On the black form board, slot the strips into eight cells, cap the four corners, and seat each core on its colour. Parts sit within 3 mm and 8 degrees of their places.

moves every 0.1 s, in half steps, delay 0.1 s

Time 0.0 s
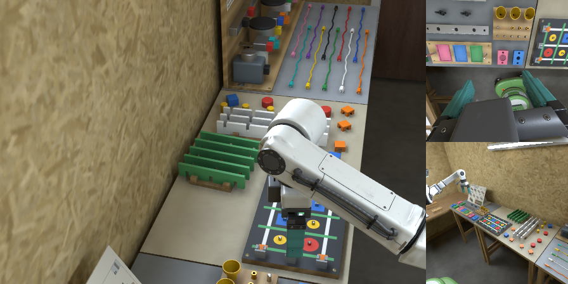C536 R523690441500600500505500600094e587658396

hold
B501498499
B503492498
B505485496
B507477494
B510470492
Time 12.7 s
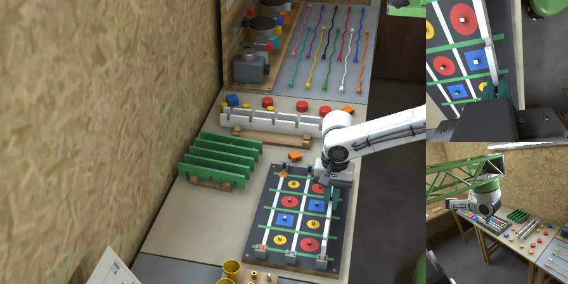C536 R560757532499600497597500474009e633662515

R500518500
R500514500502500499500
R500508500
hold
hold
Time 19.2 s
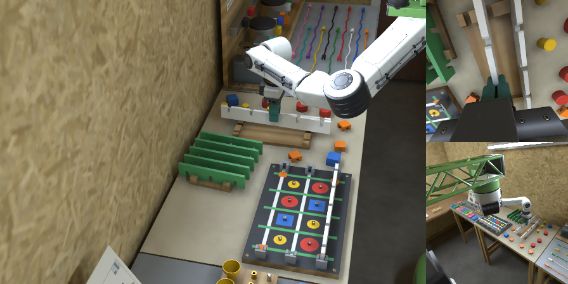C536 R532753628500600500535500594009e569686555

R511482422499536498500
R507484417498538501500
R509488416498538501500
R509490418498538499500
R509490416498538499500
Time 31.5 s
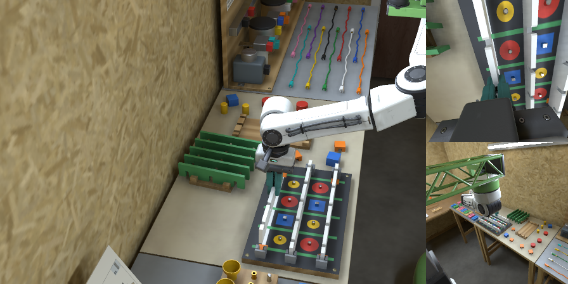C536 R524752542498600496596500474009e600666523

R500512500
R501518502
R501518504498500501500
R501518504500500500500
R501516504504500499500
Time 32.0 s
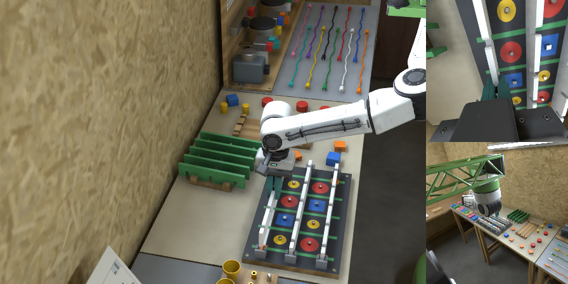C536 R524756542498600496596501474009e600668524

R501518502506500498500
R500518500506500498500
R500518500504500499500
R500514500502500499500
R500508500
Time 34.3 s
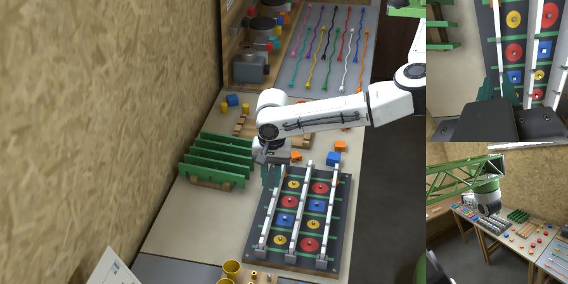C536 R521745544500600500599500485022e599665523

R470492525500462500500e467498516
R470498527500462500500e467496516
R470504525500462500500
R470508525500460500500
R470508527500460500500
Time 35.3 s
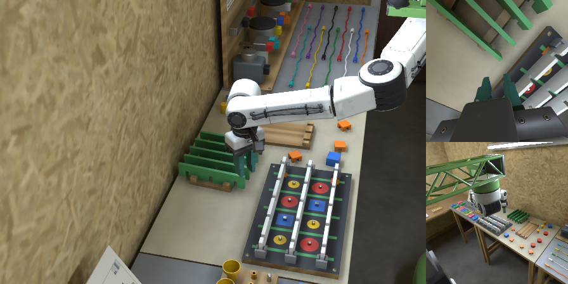C536 R505747558500600500584500554026e583668534

R470510525498462501500
R470510527500462500500
R470510525500462500500
R472512525500462500500
R472512525500462500500
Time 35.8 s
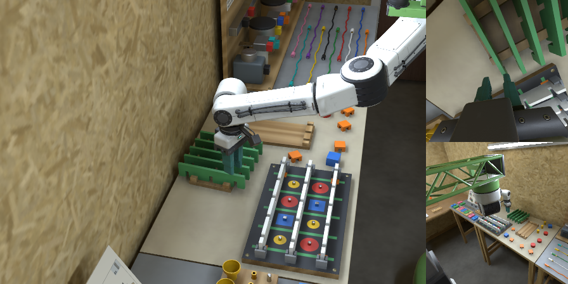C536 R497750565501600500560500580026e574670541

R472508525500464500500
R478506519499472502500
R486506515499480502500
R493502506500490500500
R497500503
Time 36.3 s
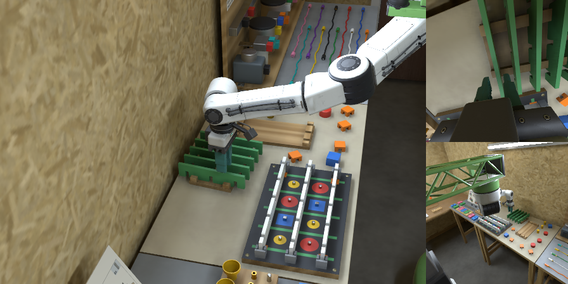C536 R491752570500600500537500593026e568672548

hold
hold
R499516502
R499532502500498500500
R499542502e496514514
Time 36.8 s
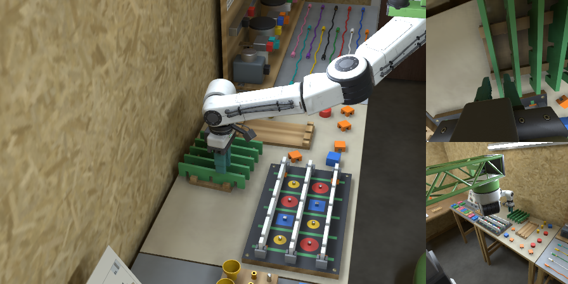C536 R491754571500600500537500593026e568673549

R500542500500498500474
R500532500500500500500
R501518502
R500504500
hold
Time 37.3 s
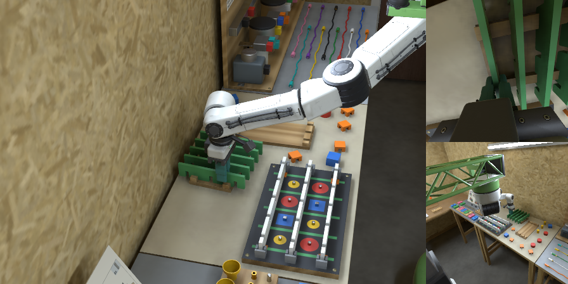C536 R491763571501600500536500593009e567677552

hold
R500500500
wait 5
R500502500
hold
hold
R500486500
R502470499
R505458494
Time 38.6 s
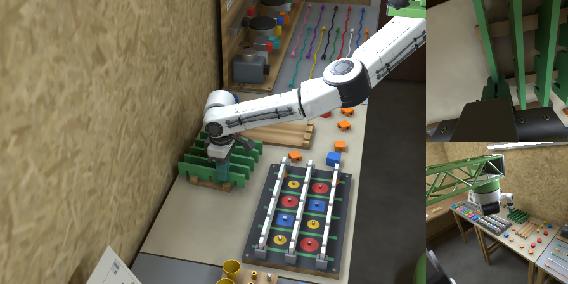C536 R491761571500600500536500593008e567677552

R510456485
R525458466500498500500
R541462442
R554470422500496500500e559478437
R560476414e567480437
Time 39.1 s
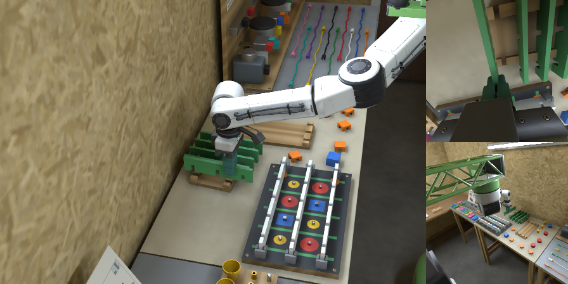C536 R497750561500600500535500594008e573671542

R565480408500496500500e572484439
R567484408e574492447
R566488406500496500500e574490453
R566492406e571488458
R566494406500496500500
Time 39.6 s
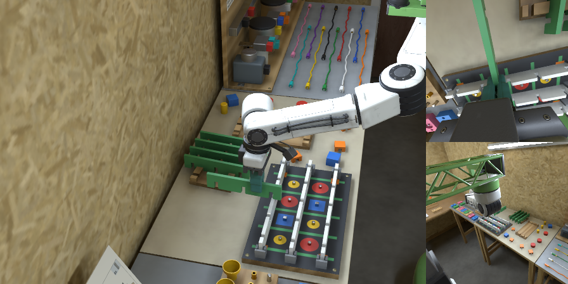C536 R515746537500600500531500595008e592667527

R564496406500496500500
R565498408500496500500
R565500408500496500500
R562504411500496500500e554498484
R558508419499496498500e543498490
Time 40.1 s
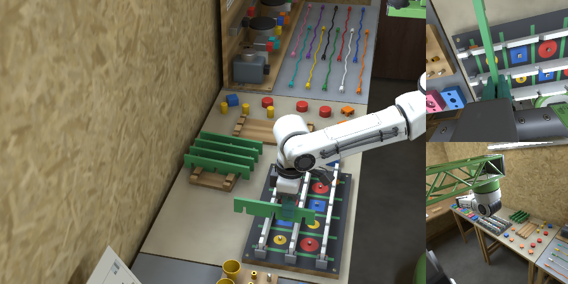C536 R532746512500600500528500596008e611667520

R546510437e529502494
R533510455500498500500e520508496
R516506477e508504498
hold
hold
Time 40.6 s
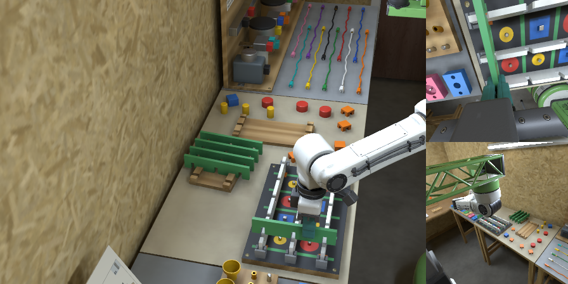C536 R541748499500600500526500596008e618668518

R500500500
hold
R500506500
R500514500
R500526500
R500532500
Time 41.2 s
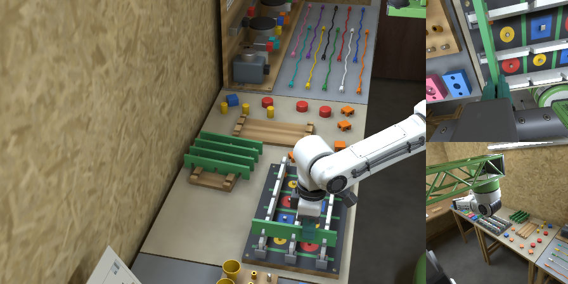C536 R541750499500600500526500596008e618668518

R501532502
R500526500
R500524500
R500522500
R500520500
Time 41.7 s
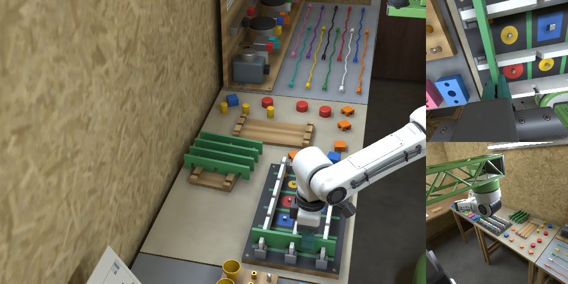C536 R541758499500600500526500597009e617673520

R500516500
R501510502
hold
hold
R500502500500500500514
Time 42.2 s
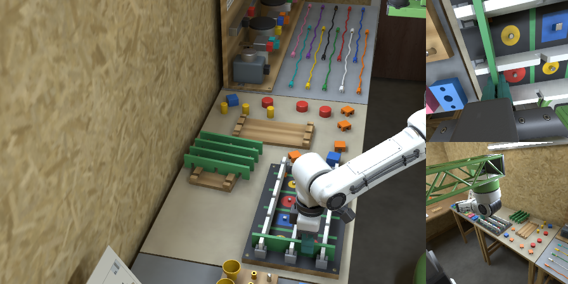C536 R541761499500600500526500596008e616675521

R500500500
hold
hold
hold
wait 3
R500482500
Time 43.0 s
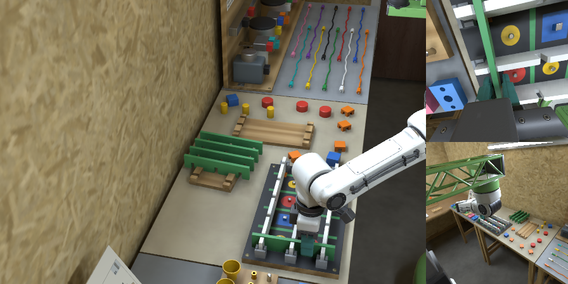C536 R541761499500600500526500596022e616675521

R500466500e506476492
R501458502e507470490
R498458507
R486464525
R475470543500502500504
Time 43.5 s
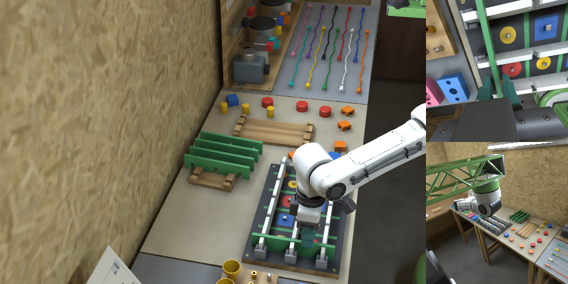C536 R541753499500600500526500596022e617670519

R463480565500504500500
R456484577
R451490589500504500500e457494510
R447494597e450496515
R444500600502504499500e439498520
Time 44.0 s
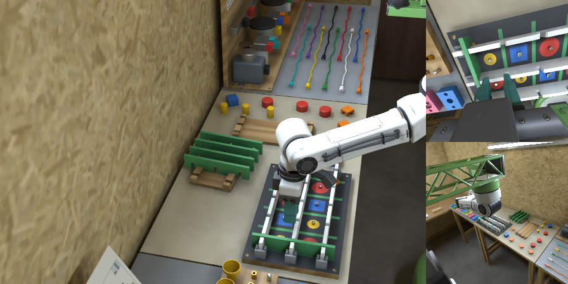C536 R531748517500600499529501596026e611668520

R444504600502504499500
R444504600500504500500
R444504602500504500500
R444506602500504500500
R444508600501504502500
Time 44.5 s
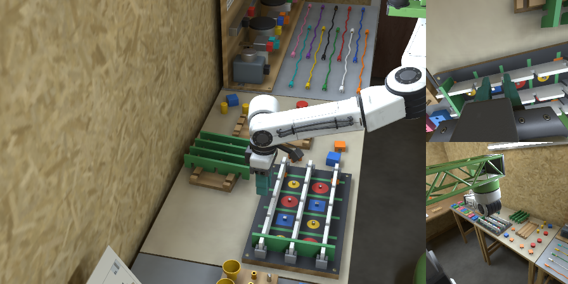C536 R516749544500600500532500595026e594669527

R445508597501504502500e430506547
R447508597500504500500e430504554
R451508589500504500500e437504554
R456508579
R465506564500502500500
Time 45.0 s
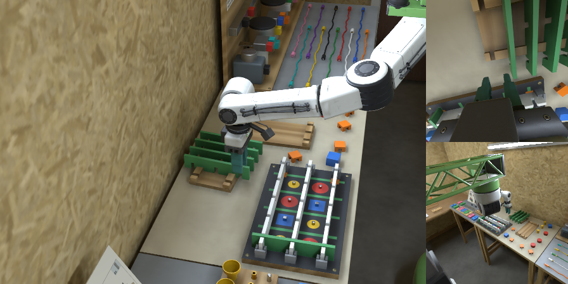C536 R501751570500600500536500593026e575671540

R473504550
R485502527501502502500
hold
hold
hold
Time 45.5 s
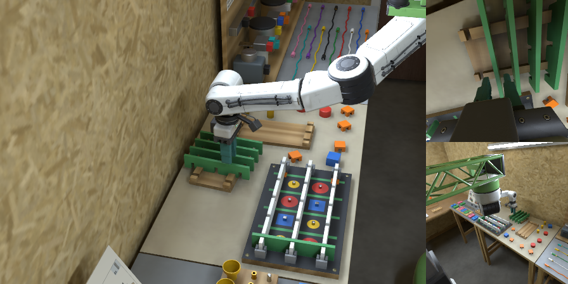C536 R495752580500600500537500593026e568672548

R498516501500498500500
R496532501
R497542503500498500500
R500542500500498500474
R500530500
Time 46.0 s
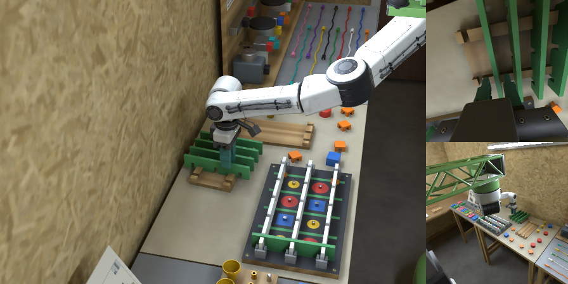C536 R495758581500600500536500593026e568676550

R500516500
R500506500
hold
hold
hold
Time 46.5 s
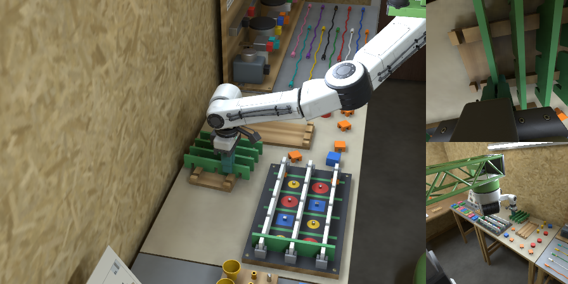C536 R495763580500600500535500594009e568678552

hold
R500484500e498484494
R502468499
R505458494
R511460486
R523462470
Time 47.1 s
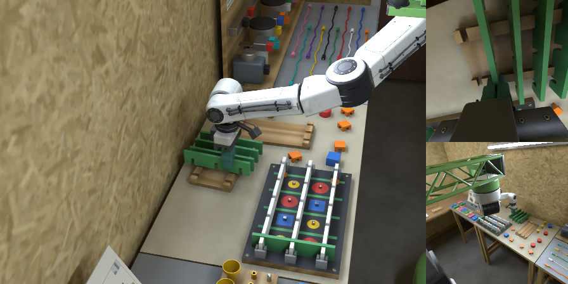C536 R495757580500600500535500594008e568675549

R537466456500498500500
R549470440
R558476429500496500500e560484441
R564480421e568482441
R569482415499496498500e577482442
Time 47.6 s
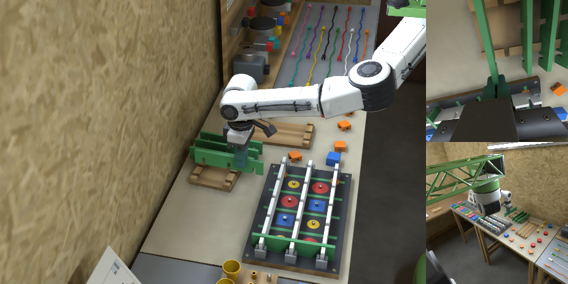C536 R506749567499600500534500594008e580670536

R572486412501496498500e580488447
R572490412502496499500e584490453
R572492410500496500500e586490458
R572496410500496500500e584492465
R570500413500496500500e581496472
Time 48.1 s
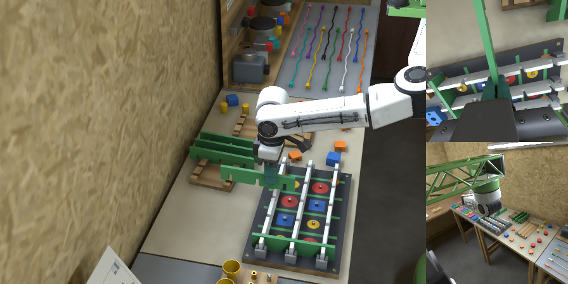C536 R524746544500600500530500595008e602667523

R568500418500496500500e577496478
R562504426e564496483
R555506432500498500500
R544510443499496498500
R534510459
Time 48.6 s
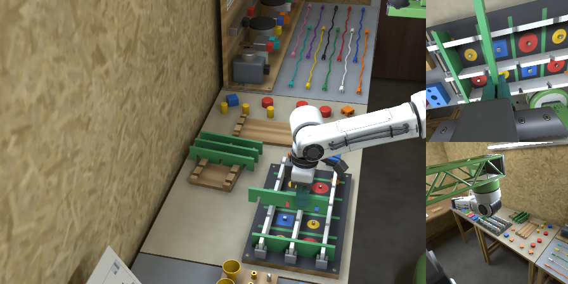C536 R542747522500600500528500596008e621666517

R519508478
hold
hold
hold
hold
R500506500
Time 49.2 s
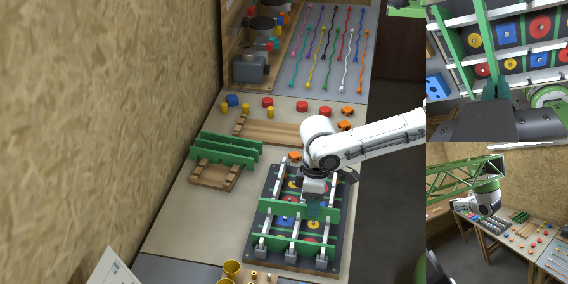C536 R546748517501600500526500596008e625667517

R500514500501500502500
R500524500
R500532500
R498532501
R501528502
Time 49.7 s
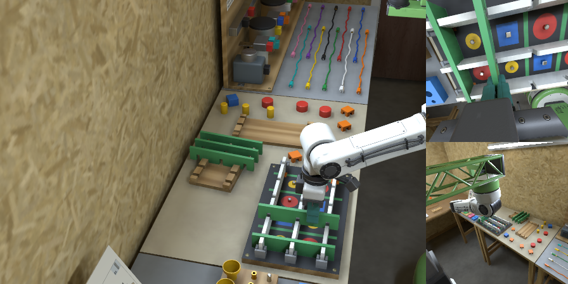C536 R546754517500600501526499596008e625670517

R501524502
R500522500e492504502
R500520500e494504502
R500516500
R502510499
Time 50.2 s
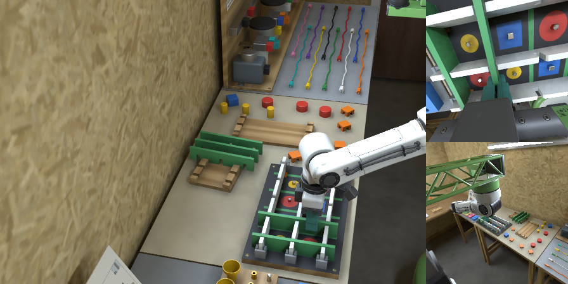C536 R546760517500600500527500596008e624673518

hold
hold
hold
R500500500500500500514
hold
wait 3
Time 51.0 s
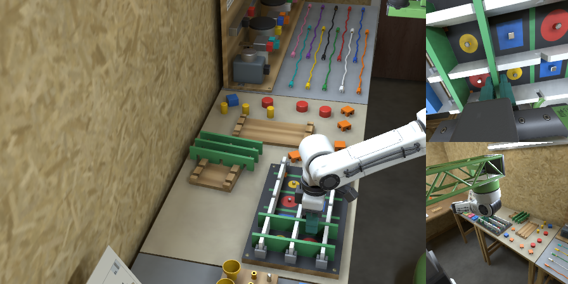C536 R546761517500600500526500596019e623674519

hold
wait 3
R500482500
R501464502
R501456502
R496456507
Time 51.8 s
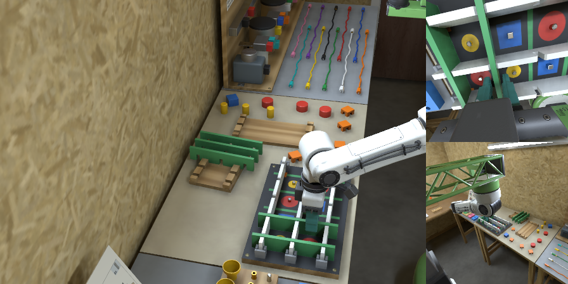C536 R546758517500600500526500596022e624672518

R481462528500502500500
R468470553500502500504
R451480575500504500500e448488507
R442488588500504500500e435494513
R439496597500504500500e428504519
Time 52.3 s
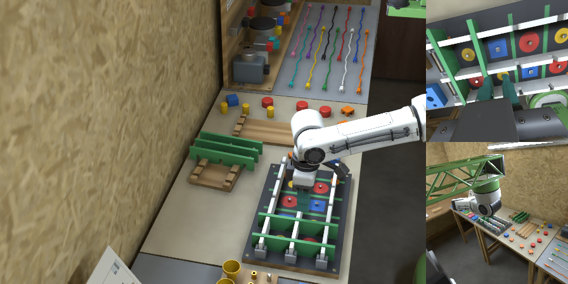C536 R540749527500600500528500596022e619668518

R439500599500504500500e424508524
R439502597500504500500e419506530
R439504597500504500500e417510537
R439506597500504500500e420510540
R439508597501504502500e420512546
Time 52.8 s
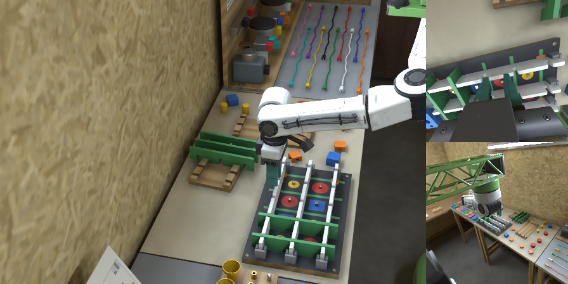C536 R523749553500600500532500595026e598669525

R439508597501504502500e421512552
R438508595500504500500e421508558
R439508593500504500500
R445506589500504500500
R456504571501504502500
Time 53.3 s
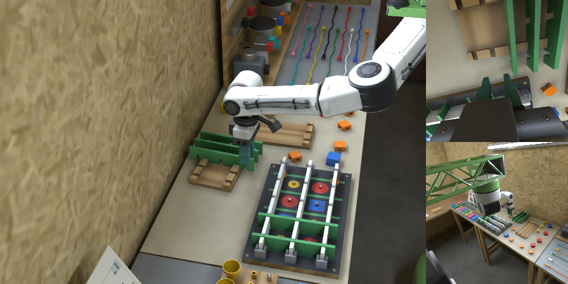C536 R506751578500600500535500594026e576672540

R469504551
R483502526
hold
hold
hold
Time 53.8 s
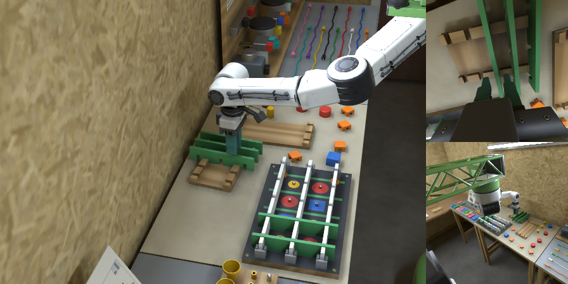C536 R499752590500600500537500593026e568673549

hold
R498516501
R494532502499498498500
R497542503
R499542502500500500474e498516513
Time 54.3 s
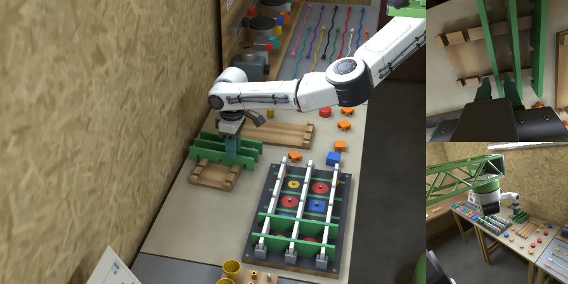C536 R498757590501600500536500593026e568675550

R500532500
R499518498
hold
hold
hold
